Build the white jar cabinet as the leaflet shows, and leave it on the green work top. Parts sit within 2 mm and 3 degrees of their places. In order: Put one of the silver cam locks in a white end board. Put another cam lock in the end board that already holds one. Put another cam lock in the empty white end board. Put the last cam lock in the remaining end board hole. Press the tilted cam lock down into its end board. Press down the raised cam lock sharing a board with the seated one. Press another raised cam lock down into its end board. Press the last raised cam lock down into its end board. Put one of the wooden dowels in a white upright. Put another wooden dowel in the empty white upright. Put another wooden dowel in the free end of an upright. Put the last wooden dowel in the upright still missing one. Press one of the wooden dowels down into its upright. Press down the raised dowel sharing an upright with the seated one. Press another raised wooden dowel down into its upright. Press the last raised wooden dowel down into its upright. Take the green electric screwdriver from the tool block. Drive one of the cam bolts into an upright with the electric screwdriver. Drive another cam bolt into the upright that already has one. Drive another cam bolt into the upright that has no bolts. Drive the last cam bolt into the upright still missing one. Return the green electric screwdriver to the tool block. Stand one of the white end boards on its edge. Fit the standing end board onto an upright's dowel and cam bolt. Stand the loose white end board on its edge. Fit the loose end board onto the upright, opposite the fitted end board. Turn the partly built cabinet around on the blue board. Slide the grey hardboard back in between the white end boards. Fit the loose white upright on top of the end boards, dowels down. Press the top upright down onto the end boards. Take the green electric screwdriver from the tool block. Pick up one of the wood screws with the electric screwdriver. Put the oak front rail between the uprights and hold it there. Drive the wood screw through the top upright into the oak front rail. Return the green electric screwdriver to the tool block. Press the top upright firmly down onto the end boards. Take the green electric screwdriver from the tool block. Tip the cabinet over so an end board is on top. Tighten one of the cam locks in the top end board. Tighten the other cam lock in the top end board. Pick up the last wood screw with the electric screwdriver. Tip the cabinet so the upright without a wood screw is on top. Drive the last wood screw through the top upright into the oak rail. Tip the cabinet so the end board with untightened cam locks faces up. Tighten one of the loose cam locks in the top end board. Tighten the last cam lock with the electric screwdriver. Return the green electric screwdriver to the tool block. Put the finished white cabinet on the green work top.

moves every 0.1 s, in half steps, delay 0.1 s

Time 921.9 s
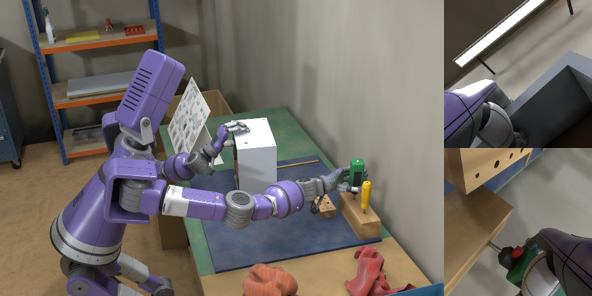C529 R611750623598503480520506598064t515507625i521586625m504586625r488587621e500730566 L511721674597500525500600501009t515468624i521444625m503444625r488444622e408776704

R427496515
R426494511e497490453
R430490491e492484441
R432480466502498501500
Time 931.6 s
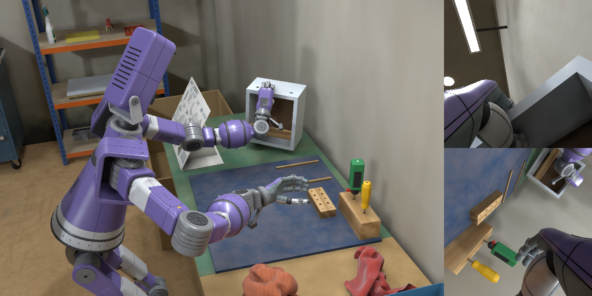C529 R555735588599509489511506599064t515507625i521586625m504586625r488587621e471704507 L542715761525501597499600499009t513472625i520448624m503447624r487446621e456733695

hold
Lt510447468i499525485m502512493
hold
hold
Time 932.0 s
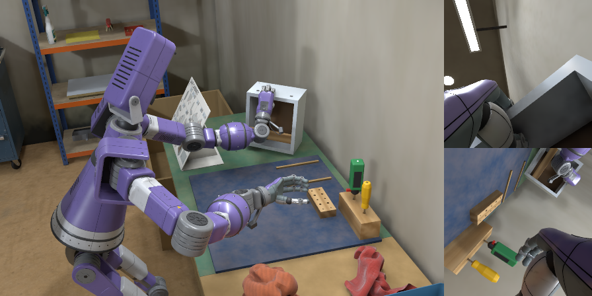C529 R555735588599509489511506599064t515507625i521586625m504586625r488587621e471704507 L542718761525501597498600499009t513472625i520448624m504447624r487446621e457733694

hold
hold
hold
L497498497
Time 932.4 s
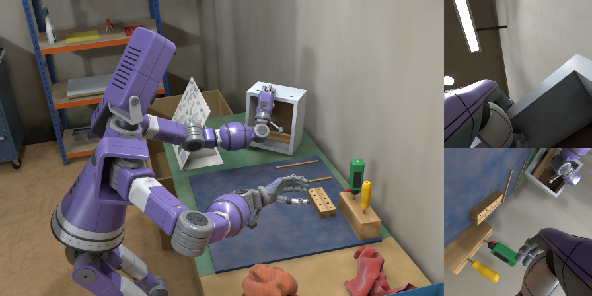C529 R555735588599509489511506599064t515507625i521586625m504586625r488587621e471704507 L542718761525501597498600499009t514472625i521448624m506447624r487446621e457733695

L497506497
L494508498
L490504499
L487504500
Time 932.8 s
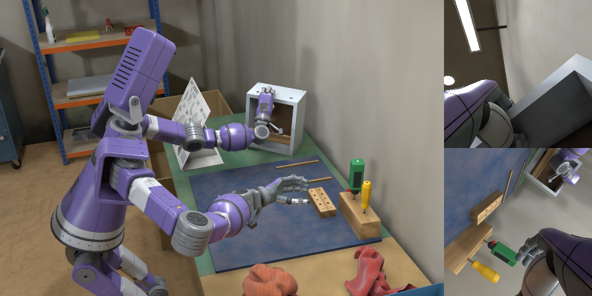C529 R555735588599509489511506599064t515507625i521586625m504586625r488587621e471704507 L542720761525501597499600499009t514472625i521448624m506447624r487446621e457733694

L486504498
L486504498
L487502500
L486502501
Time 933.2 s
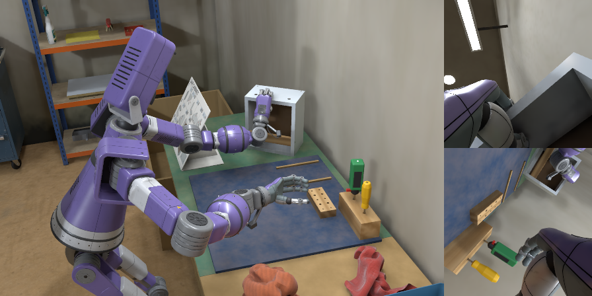C529 R554735588599509489511506599064t515507625i521586625m504586625r488587621e471704507 L540722761526501597499600499009t515472625i521448624m506447624r487447621e454736695

L487504500
L489502501
L494502500
hold
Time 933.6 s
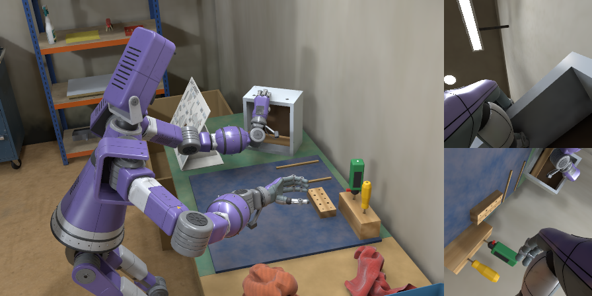C529 R554735588599509489511506599064t515507625i521586625m504586625r488587621e471704507 L538723761526501597499600500009t515471624i521447625m506447624r487446621e452738696

Lt507448469i498527484m499514492
L497506500t505457479i499521489m499511494r501505498
Lt501485496i499508497m500504498r500502499
L497506500t501501500i500499500m503500500r500499500
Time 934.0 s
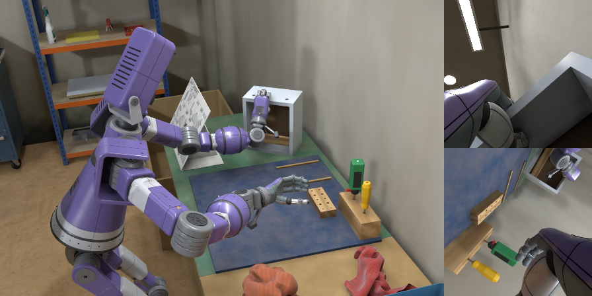C529 R554735588599509489511506599064t515507625i521586625m504586625r488587621e471704507 L538723761526500597499600500009t515471624i521447625m503446624r487446621e452738696

L499506502t500502500m501499500
L497508497t500502500i500499500m501498500r500498500
L492506478t500502499i500499499r500498500
L488504456t500503499i500494499m501495499r500494499
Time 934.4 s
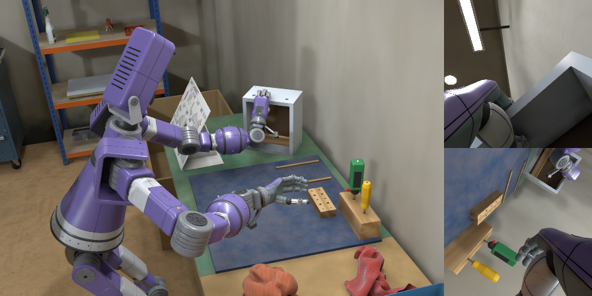C529 R554735588599509489511506599064t515507625i521586625m504586625r488587621e471704507 L537723761526500597499600500014t515473625i521444625m506444625r487444621e452738696

L485504437t500506500i500487500m500488500r500486500
L483502431t500509501i500479500m499481500r500483500
L484500429t500507501i500486501m498486501
L487500429t500503500r501493500
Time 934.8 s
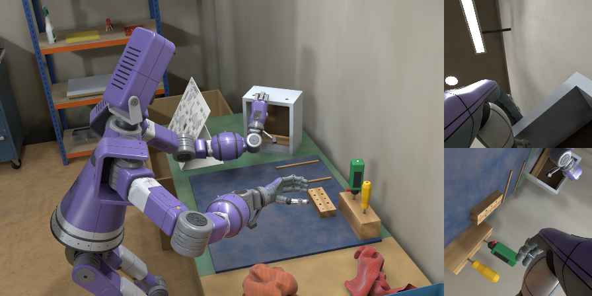C529 R554735588599509489511506599064t515507625i521586625m504586625r488587621e471704507 L534724750526501597499600499032t515479624i521431625m506432625r487431621e446746693

L496500418
L506500406i500501500m499500500
L513498401
L514498402
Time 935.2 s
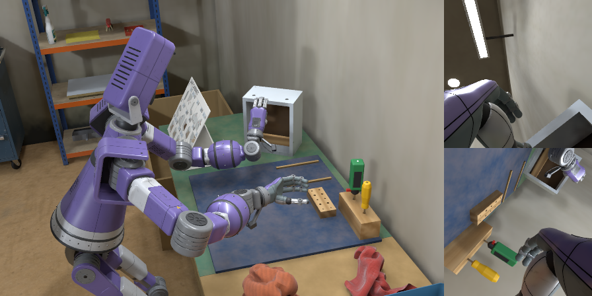C529 R554735588599509489511506599064t515507625i521586625m504586625r488587621e471704507 L533724732526501597499600499042t515482624i521424626m505425625r488424621e444751687

L512498414
L510498432
L505500465
L502500488
